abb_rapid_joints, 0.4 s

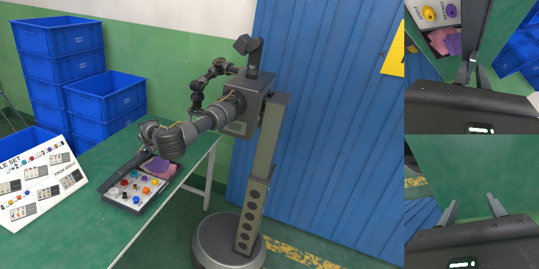R joints 89 35 -119 106 -61 -9 65, 469 -260 927, 0 0 -100, 100 8 0, 66. L joints 87 84 -104 126 -35 -1 24, 444 355 1062, 42 -51 -75, 85 -7 52, 21. Torso joints 863. Base. Camera -281 1333 1845, 34 -80 -50, -90 -44 8
T_ROB_R: MoveAbsJ [88.7,34.6,-118.9,106.4,-61.3,-9.1,65.1], vmax, fine, tool0;
T_ROB_R: g_MoveTo 65.7;
T_ROB_L: MoveAbsJ [86.5,83.7,-103.9,125.5,-35.1,-1.1,23.5], vmax, fine, tool0;
T_ROB_L: g_MoveTo 21.0;
Set_torso [862.9];
Set_base [0.0,0.0,0.0];

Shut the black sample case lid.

T_ROB_R: MoveAbsJ [88.7,34.6,-118.9,106.4,-61.3,-9.1,65.0], vmax, fine, tool0;
T_ROB_L: MoveAbsJ [83.4,86.2,-105.5,127.8,-29.7,-4.0,18.4], vmax, fine, tool0;
